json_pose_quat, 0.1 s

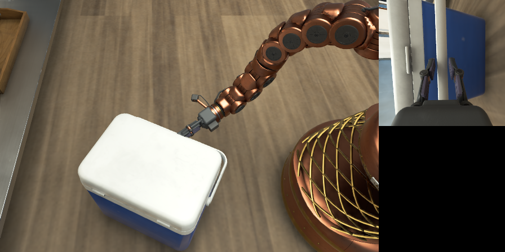R 663 -187 222, 84 46 -29, -16 -30 -94, 31. Camera 732 374 1112, -9 -56 -82, -100 8 5
{"arm": {"position": [0.663, -0.187, 0.222], "rotation": [0.483, -0.727, 0.343, -0.348], "gripper": 0.031}}

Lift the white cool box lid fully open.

{"arm": {"position": [0.654, -0.207, 0.238], "rotation": [0.506, -0.703, 0.350, -0.356]}}
